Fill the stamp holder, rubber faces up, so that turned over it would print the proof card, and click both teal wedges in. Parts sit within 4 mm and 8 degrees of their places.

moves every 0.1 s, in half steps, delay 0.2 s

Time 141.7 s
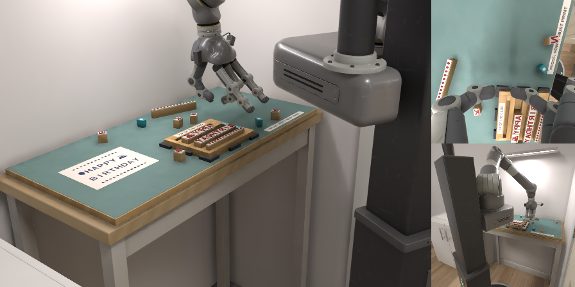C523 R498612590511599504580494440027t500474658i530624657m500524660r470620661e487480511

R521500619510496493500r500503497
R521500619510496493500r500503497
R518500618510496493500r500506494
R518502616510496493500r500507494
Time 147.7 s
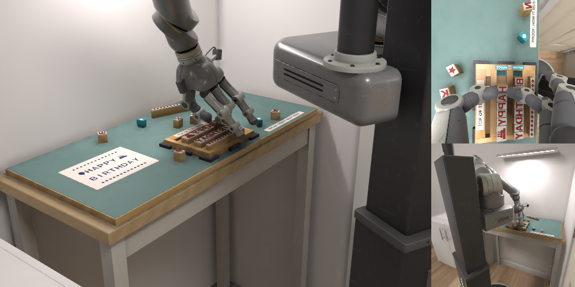C523 R495617563529594517576488436014t500479658i530595676m500517661r470599675e479491474

R500504500t500499500i500499500m500501500r500501500
Rt500498500i500499500m500502500
Rt500497500m500503500
Rt500499500i500513493m500503500r500511493
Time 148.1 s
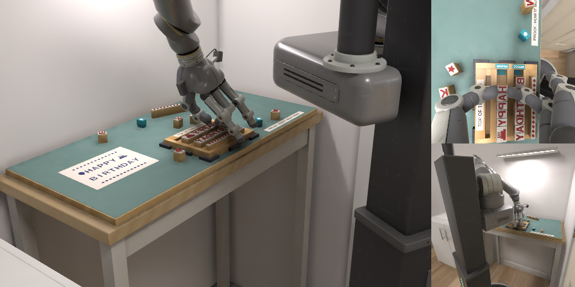C523 R495618563528595517576490436015t500479658i530595676m500517661r470599675e479490474

Ri500517491r500515491
Rt500501500i500521487r500515490
R502494499i500518488r500514490
R499486498t500497500m500503500r500510492
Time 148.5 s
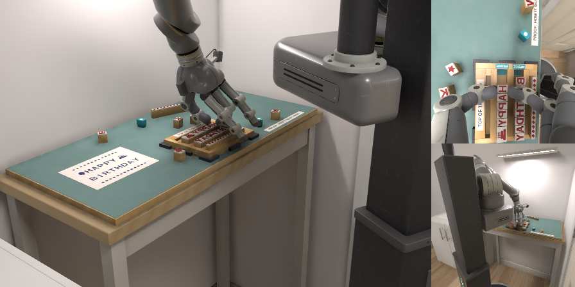C523 R495618563528594517576490436019t500477658i530608669m500520661r470610668e479491474

R495480491499500502500t500497500i500508494r500509493
R487476479495500504500
R473478450490498509500i500502498r500503497
R455484419486496515500
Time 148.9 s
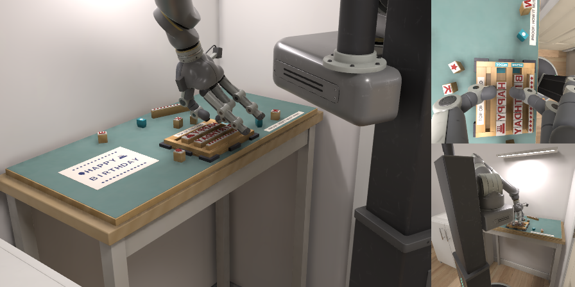C523 R493614560526595516576490436024t500475658i530624658m500522661r470623659e481487472

R445490398480494518500
R438498391478492519500i500503497
R446506403480494516500
R456510421483496513500
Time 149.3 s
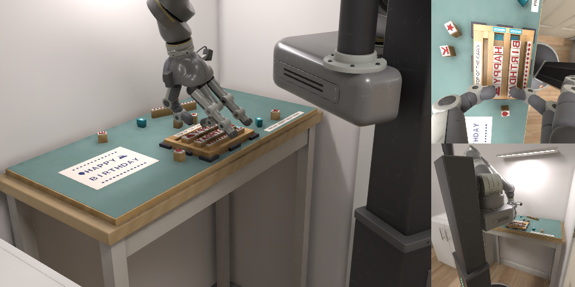C523 R483612542515599506580492440025t500475658i530622659m500523661r470624657e486477468

R473514452488498508500
R487516479493498504500
R496512495
R500508500
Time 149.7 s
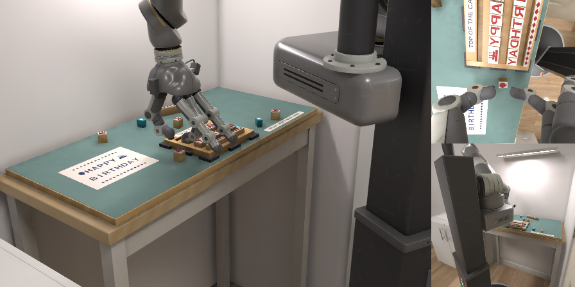C523 R475614528507600497582492443025t500474658i530622659m500523661r470624657e490472466

hold
hold
hold
R503512497500498500500
R505524494500494500500
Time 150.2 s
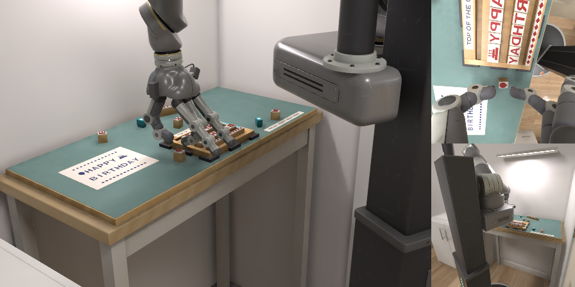C523 R475616527506600496582492444025t500474658i530622659m500523661r470624657e489473467

R505524496
R502516499t500504500i500502498m500495499
R500510500t500505500m500494499
R501506502t500505500
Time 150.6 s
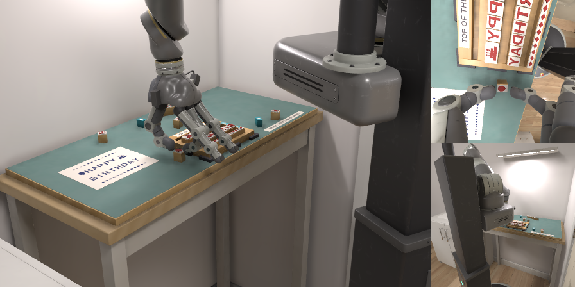C523 R475620526507600496584492446025t500475658i530622659m500523661r470624657e487475468

Rt500504500m500495500
Rt500499499m500498499
Rt500500499i500501499m500495498r500496503
Ri500498502r500493506
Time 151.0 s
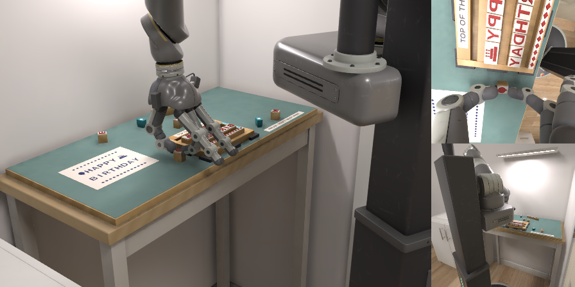C523 R475621527507600496584492446016t500478658i530621660m500518660r470624657e487476469

R500500500t500503499i500497503m500495498r500492506
R500498500i500497503r500493506
R500494500i500497502r500492506
R500488500t500503499i500498502r500493505
R502478501t500504499i500497502m500495499r500494504
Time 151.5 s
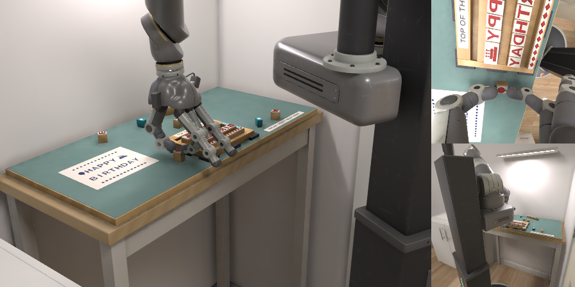C523 R475621527507600496584492446015t500478657i530617664m500516659r470616664e487476469

R507464508t500504498i500494504m500494498r500494504
R512458519500502500500t500505498i500493505m500493497r500493504
R526464546499504498500i500492505m500492496r500493504
R541474573497506497500t500506497i500492505r500493504
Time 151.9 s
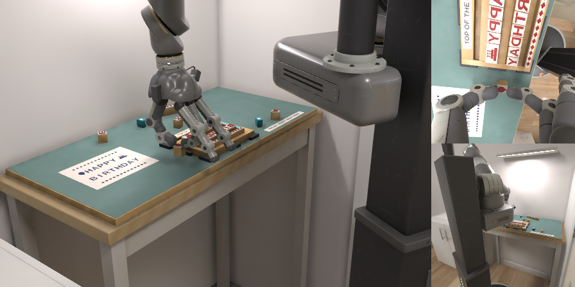C523 R476616527506600496584492446014t500479658i530613666m500516660r470609669e489472468

R551486595497506497500r500493504
R555496602498506499500i500494503r500494503
R557500602499508498500
R556502598499508496500i500495502r500497501
